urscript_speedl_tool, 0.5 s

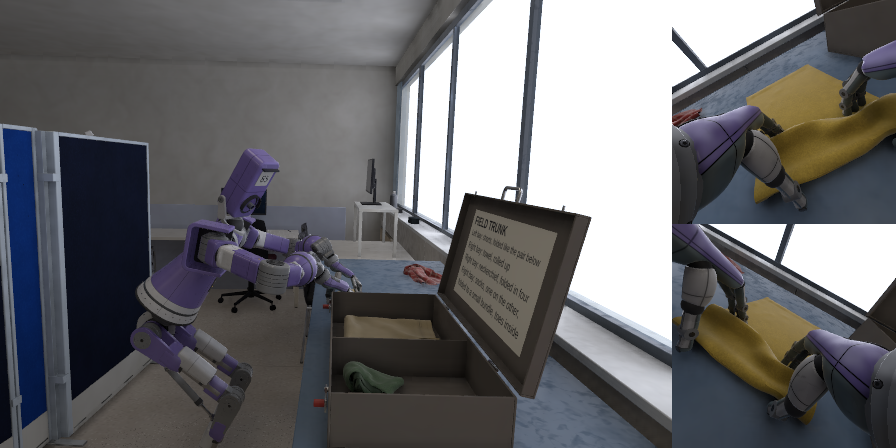R 31 524 1657, 10 98 18, 99 -12 11, 58, tips 15 10 124, 21 84 125, 4 84 125, -13 84 122. L 50 520 1795, -1 98 -17, -100 1 6, 96, tips 15 8 124, 21 -102 126, 4 -103 125, -13 -102 122. Base. Camera 543, 0 12 99, 100 -3 0

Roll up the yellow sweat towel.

speedl(in_tool([0.000, 0.000, 0.000, -0.01, -0.01, 0.00]), a=5) # right
rq_move(162) # right
set_thumb([0.002, 0.032, -0.004]) # right
set_index([0.000, -0.019, -0.002]) # right
set_middle([0.000, -0.012, -0.002]) # right
set_ring([0.000, -0.017, 0.000]) # right
speedl(in_tool([0.000, 0.005, 0.007, 0.12, 0.00, 0.02]), a=5) # left
rq_move(27) # left
set_thumb([0.000, -0.011, 0.000]) # left
set_index([0.000, 0.010, 0.001]) # left
set_middle([0.000, 0.012, 0.000]) # left
set_ring([0.000, 0.012, 0.000]) # left
set_base([0.000, 0.000, 0.000])
